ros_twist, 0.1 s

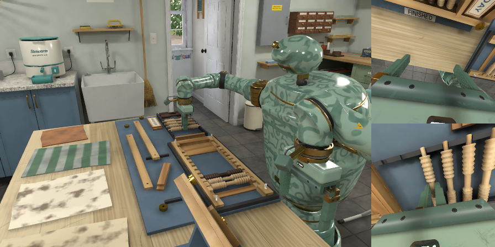R 404 -434 913, 0 0 -100, 0 -100 0, 11. L 415 378 1040, 0 0 -100, 0 -100 0, 110. Base. Camera 803 748 1420, -30 -88 -37, -94 33 -1

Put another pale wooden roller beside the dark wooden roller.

right_twist: {linear: {x: 0.007, y: -0.004, z: 0.020}, angular: {x: 0.00, y: 0.00, z: 0.00}}
right_gripper: {position: 0.000}
left_twist: {linear: {x: 0.000, y: 0.000, z: 0.000}, angular: {x: 0.00, y: 0.00, z: 0.00}}
left_gripper: {position: 0.110}
cmd_vel: {linear: {x: 0.000, y: 0.000}, angular: {z: 0.00}}
